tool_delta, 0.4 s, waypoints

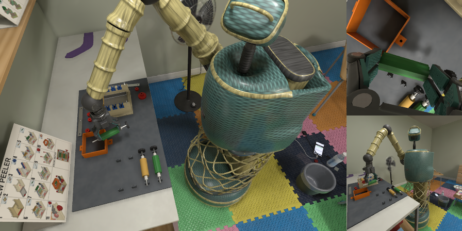R -363 862 540, 0 100 -2, 84 1 54, 92. Base. Camera 1012, -3 81 59, 100 4 0

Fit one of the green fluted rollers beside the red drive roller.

R580524486500501561489 B500500500
